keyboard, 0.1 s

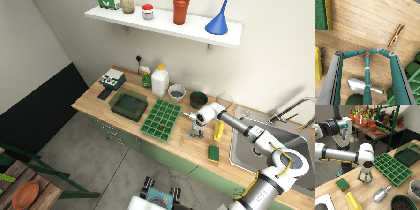R 258 898 366, 0 100 0, -83 0 56, 14, tips 0 -13 199, 11 6 199, -13 7 200. Base. Camera 1823, 0 81 58, 100 0 0

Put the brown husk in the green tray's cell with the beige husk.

> a2 r17 w1 x13
